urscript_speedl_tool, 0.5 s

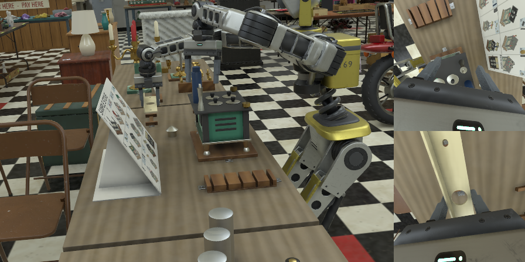R -220 502 1903, -1 100 9, 99 0 10, 52. L -1 324 1485, -7 98 -16, -91 0 41, 84. Base. Camera 596, -2 32 95, 100 6 0

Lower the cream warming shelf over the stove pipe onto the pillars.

speedl(in_tool([-0.196, 0.008, -0.174, 0.00, -0.02, 0.00]), a=5) # right
rq_move(158) # right
speedl(in_tool([0.122, -0.150, 0.107, 0.00, 0.00, 0.00]), a=5) # left
rq_move(0) # left
set_base([0.000, 0.000, 0.000])
